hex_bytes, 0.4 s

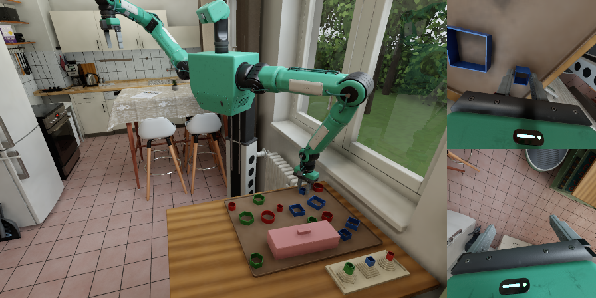R -555 48 1289, 0 100 0, 75 0 -66, 110. L 392 731 962, 0 100 1, -66 -1 75, 34. Base. Camera 757, -1 45 89, 100 2 0

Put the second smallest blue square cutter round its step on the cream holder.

8008008008008008000008137E6782800800800CE8800800800
